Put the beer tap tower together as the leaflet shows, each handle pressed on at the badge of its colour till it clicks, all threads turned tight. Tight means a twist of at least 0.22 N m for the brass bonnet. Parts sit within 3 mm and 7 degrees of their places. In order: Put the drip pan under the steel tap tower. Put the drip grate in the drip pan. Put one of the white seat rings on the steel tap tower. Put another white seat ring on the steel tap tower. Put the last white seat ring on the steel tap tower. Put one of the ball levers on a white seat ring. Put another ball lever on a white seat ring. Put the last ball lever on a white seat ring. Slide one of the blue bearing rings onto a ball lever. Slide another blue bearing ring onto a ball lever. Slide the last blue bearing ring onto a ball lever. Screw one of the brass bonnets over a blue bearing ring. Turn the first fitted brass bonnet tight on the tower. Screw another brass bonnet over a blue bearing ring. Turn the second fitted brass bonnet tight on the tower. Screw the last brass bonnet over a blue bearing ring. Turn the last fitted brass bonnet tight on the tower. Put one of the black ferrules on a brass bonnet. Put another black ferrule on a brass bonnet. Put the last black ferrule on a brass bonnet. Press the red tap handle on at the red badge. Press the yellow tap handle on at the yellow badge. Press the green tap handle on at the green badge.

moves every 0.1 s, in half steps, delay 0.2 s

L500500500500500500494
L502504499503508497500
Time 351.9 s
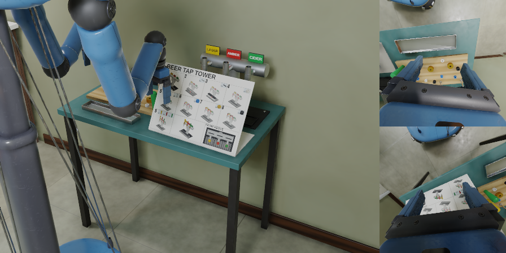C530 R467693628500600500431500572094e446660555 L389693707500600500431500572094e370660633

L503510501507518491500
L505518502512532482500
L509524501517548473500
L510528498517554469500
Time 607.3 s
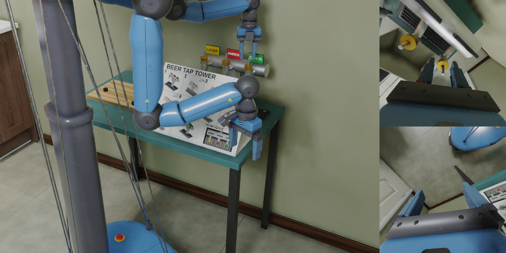C530 R543702547502600500435501576094e466668548 L558671682501600494600499503034e483612658

L433472562482444495500
L417482561482440491500
L408490561485440487500
L400500559487440487500
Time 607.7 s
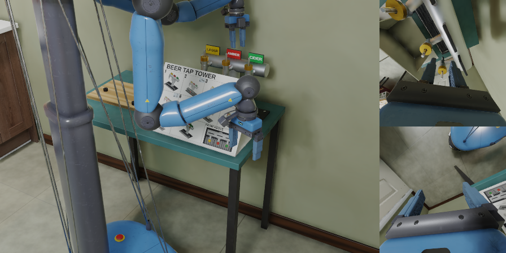C530 R543702547502600500435501576094e466668548 L547663695509598483591499542034e475619667

L397506553489442487500
L396514547490442489500
L396522543494440492500
L393534535496440497500
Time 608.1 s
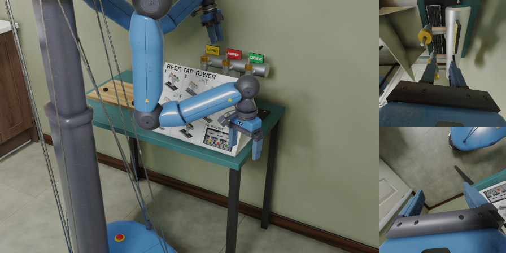C530 R543702547502600500435501576094e466668548 L525664708527595482563497578034e456639672

L393542526496442502500
L394552517497444508500
L395560509500446513500
L396566502499448516500
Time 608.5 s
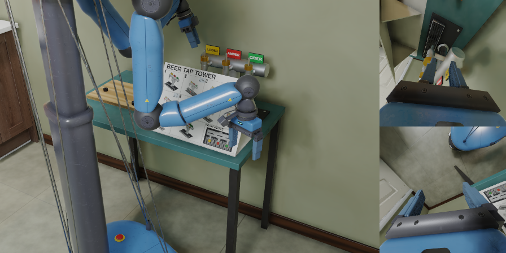C530 R543702547502600500435501576094e466668548 L505670714535593492528498596034e437653667

L399570499498448514500
L403572497498450514500
L402574495498450514500
L403574494495450513500
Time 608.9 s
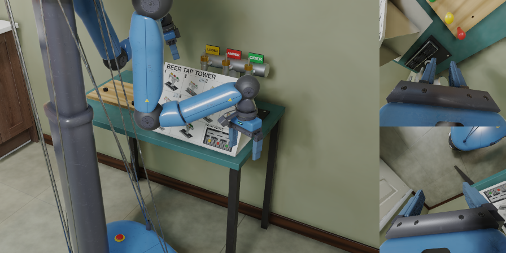C530 R543702547502600500435501576094e466668548 L479686716525597504482500598034e423662656

L403576492494452514500
L404578492493452512500
L408578490493452512500
L414576489492456511500
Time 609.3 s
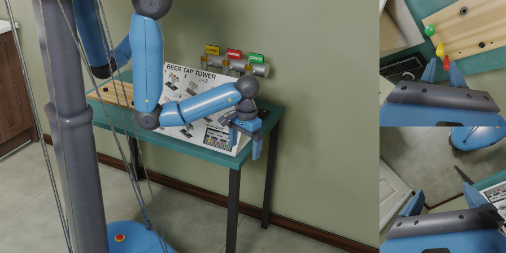C530 R543702547502600500435501576094e466668548 L458703714513599507448500585034e412666645

L421570490492460511500
L436560492493466508500
L448548494494472505500
L460542495496478504500
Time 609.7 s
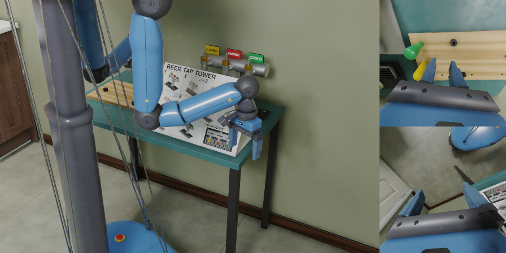C530 R543702547502600500435501576094e466668548 L440719712504600504423500564034e406668637

L469536495497484504500
L479528497499490503500
L486520498498494501500
L493512499498496501500
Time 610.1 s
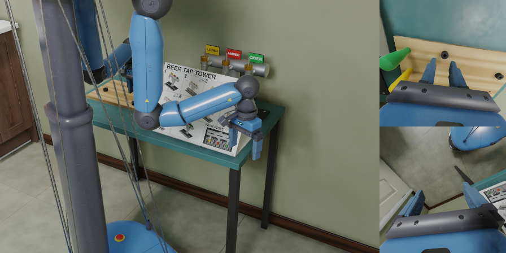C530 R543702547502600500435501576094e466668548 L432727711501600501415500552034e405668635

hold
hold
L500500500
hold
hold
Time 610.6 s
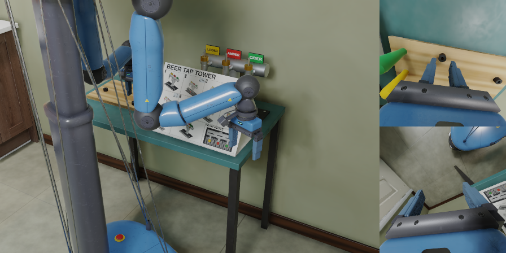C530 R543702547502600500435501576094e466668548 L430730711500600500413500549034e405668635

L502510499
L501522497
L501532497
L500536500
L500532500
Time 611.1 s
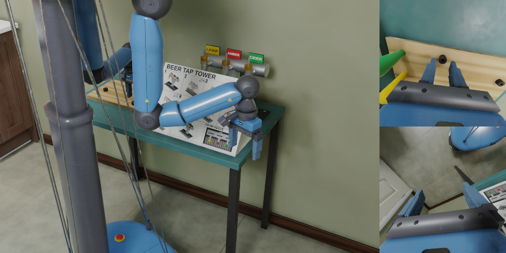C530 R543702547502600500435501576094e466668548 L430733710500600500413500549034e405668635

L500524500500500500467
L500514500
hold
hold
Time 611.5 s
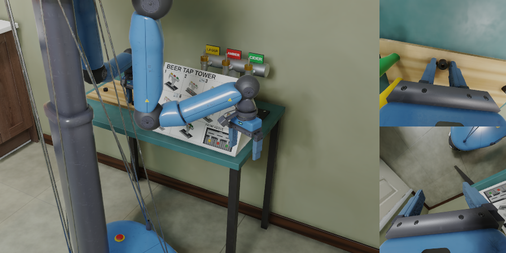C530 R543702547502600500435501576094e466668548 L430740710500600500413500549034e405668636

hold
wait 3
L507484501502500499500
L516468501502498499500
L525460501502496499500
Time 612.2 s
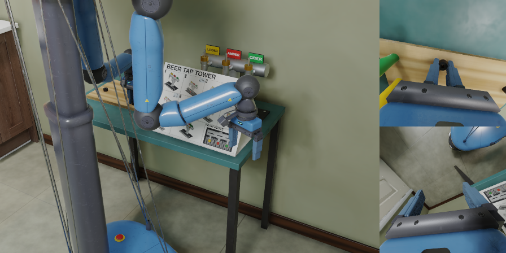C530 R543702547502600500435501576094e466668548 L430740710500600500413500549022e405668636

L535458503504496498500
L545454505504494496500
L552448506504494496500
L566438507505492497500
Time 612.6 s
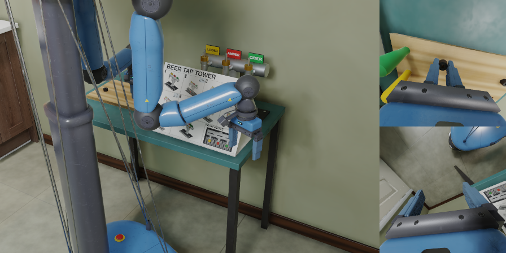C530 R543702547502600500435501576094e466668548 L436732711501600502412499547022e405668636

L580428507507490496500
L587422508509488496500
L591422508509488496500
L594422509509488496500
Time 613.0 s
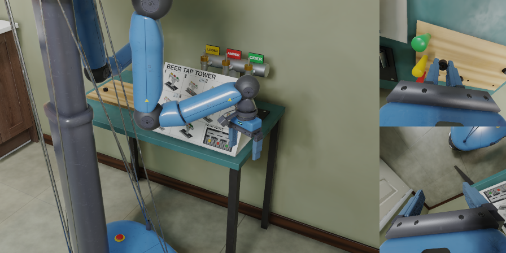C530 R543702547502600500435501576094e466668548 L448721712503600506409500542022e408667639

L596422508509490496500
L595422507509490496500
L596424504509492496500
L595426502510494497500
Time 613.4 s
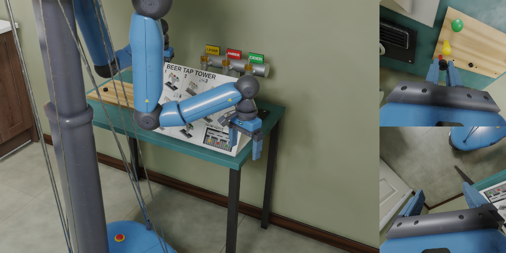C530 R543702547502600500435501576094e466668548 L471701714505599515406500533022e417665647

L598428500510494497500
L601430497507496496500
L600432491505500497500
L598436485505502497500
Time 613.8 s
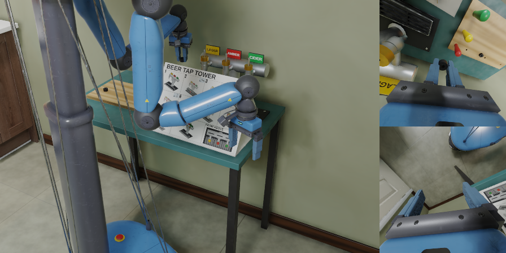C530 R543702547502600500435501576094e465668548 L492685715506597522404500528022e432660655

L595442480504504498500
L593454467498508501500
L591464453494510501500
L592474439490512503500
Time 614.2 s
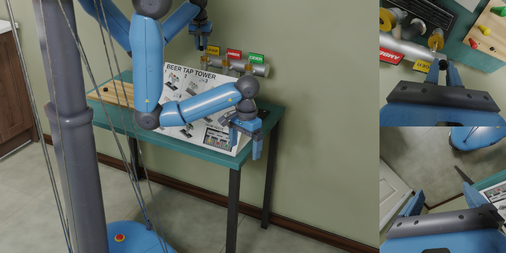C530 R543702547502600500435501576094e465668548 L514671712507596526404500529022e449651659

L593482427487514504500
L592490421483514506500
L591494417480514505500
L581496424483512506500
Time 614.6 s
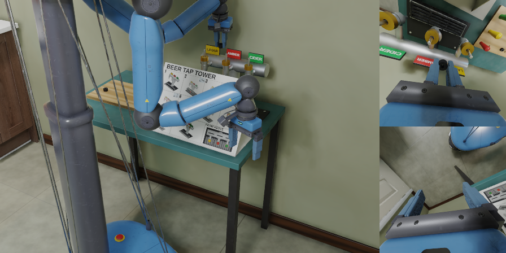C530 R543702547502600500435501576094e465668548 L534665699506598518407499537022e464639658

L570498434487510504500
L557500447488508504500
L543502461490508503500
L528504475494506501500
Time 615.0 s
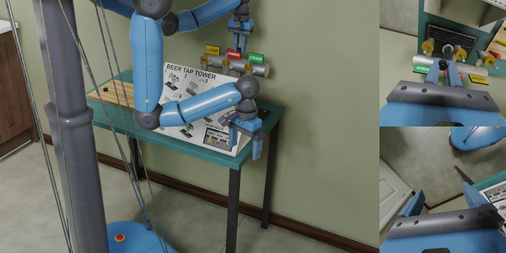C530 R543702547502600500435501576094e465668548 L552665682502600506411499545022e477624655

L517504485496502502500
L507504492498500501500
L503502496
L500502500
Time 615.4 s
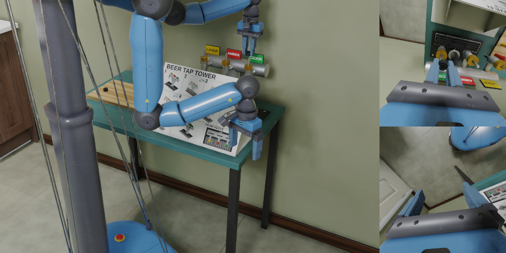C530 R543702547502600500435501576094e465668548 L559665676500600500413500549022e483615653

hold
hold
L498506501
L498514501
L500518500
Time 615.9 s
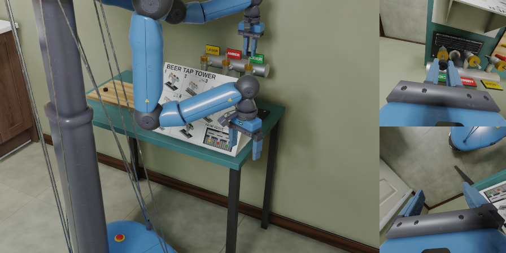C530 R543702547502600500435501576094e466668548 L560666675500600500413500549022e483614653

L500516500
L500510500
hold
hold
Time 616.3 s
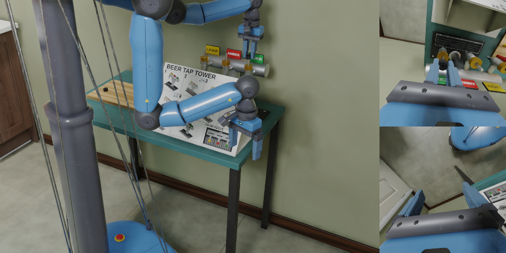C530 R543702547502600500435501576094e466668548 L560669675500600500413500549022e483614653

hold
L500512500
L500526500
L499532498
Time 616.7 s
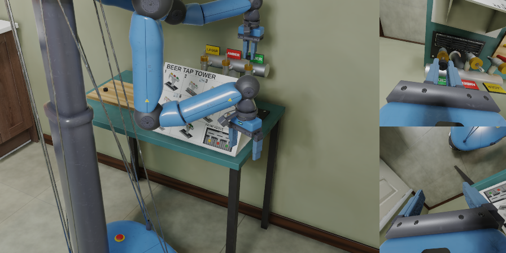C530 R543702547502600500435501576094e466668548 L560670676500600500413500549022e483615653

L500530500
L500518500
hold
hold
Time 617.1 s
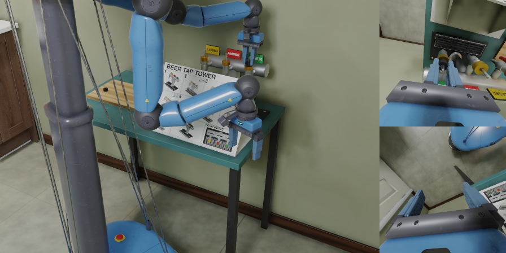C530 R543702547502600500435501576094e466668548 L560676675500600500413500549022e483614653

L497498499500502500511
hold
L500500500
hold
hold
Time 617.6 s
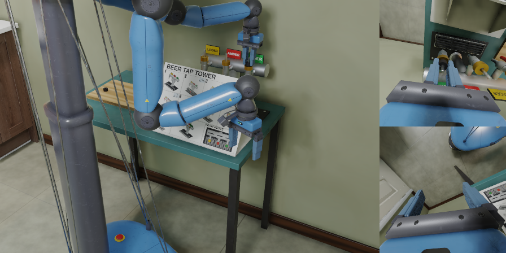C530 R543702547502600500435501576094e466668548 L560677675500600500413500550022e483615653

hold
hold
hold
hold
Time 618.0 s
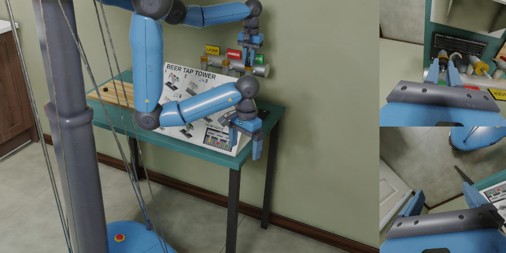C530 R543702547502600500435501576094e466668548 L560677675500600500413500550024e483615653

hold
L498482501
L496464502
L495454503
L490452507502498499500
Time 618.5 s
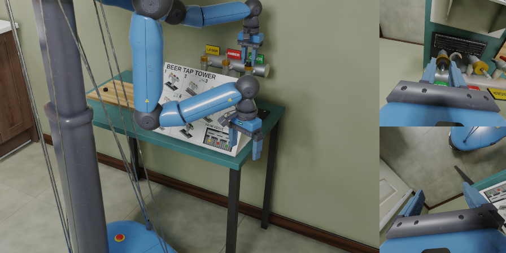C530 R543702547502600500435501576094e466668548 L560675676500600500413500550033e483615653

L481460516504498498500
L467472528505500497500
L447486546509500496500
L432496561513500494500
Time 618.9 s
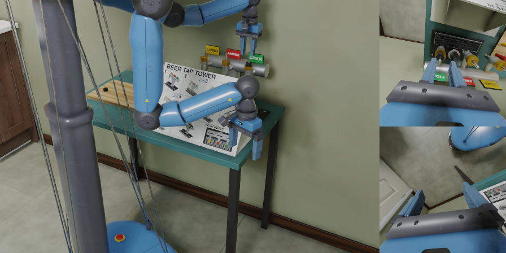C530 R543702547502600500435501576094e466668548 L557666677501600502413500549033e481618654

L420506573514502493500
L412514579516502492500
L408520581516502492500
L409522578516502492500
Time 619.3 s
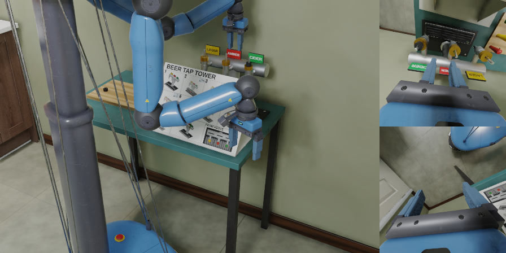C530 R543702547502600500435501576094e466668548 L544664690506599510413500550033e470633657

L410526576514500493500
L408530572513500494500
L408536566509498496500
L405542560505498497500
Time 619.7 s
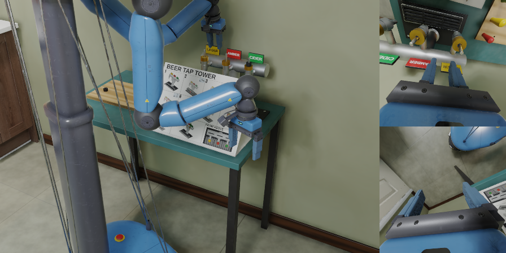C530 R543702547502600500435501576094e466668548 L523669707513597521414500550033e454647659

L406550553504498498500
L406556549500498500500
L406560544497498504500
L407564542494498505500
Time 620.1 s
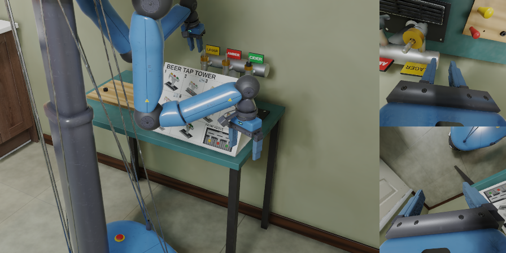C530 R543702547502600500435501576094e466668548 L505677719515595526413500550033e438656659

L408566539492498506500
L407566537489498505500
L407568537489500505500
L408568539488500508500
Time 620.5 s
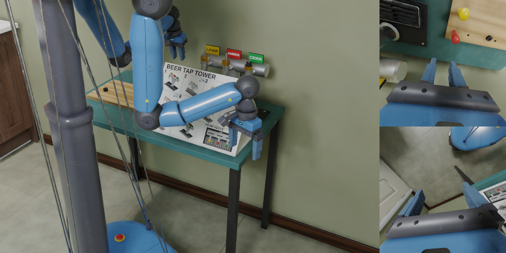C530 R543702547502600500435501576094e466668548 L482692730512597522412500548033e426660659

L409568536488500508500
L410566535488500508500
L414566534488502508500
L420562533488502508500
